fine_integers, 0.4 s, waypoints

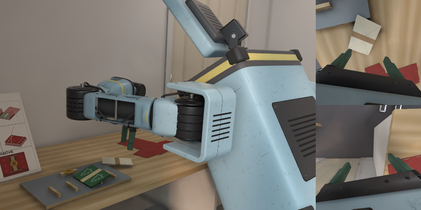R 464 -312 131, 0 -1 -100, -26 97 0, 110. L 510 133 73, 3 11 -99, 93 -36 -1, 94. Base. Camera -446 826 450, 74 -65 -18, -66 -75 4
46372,-31207,13060,4060,-31135,81,11000,51017,13267,7259,-25319,-17266,-1409,9391,0,0,0

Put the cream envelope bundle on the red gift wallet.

46377,-31170,13071,4062,-31134,89,11000,50200,17658,6061,-26429,-15175,-817,9787,3,-1,0
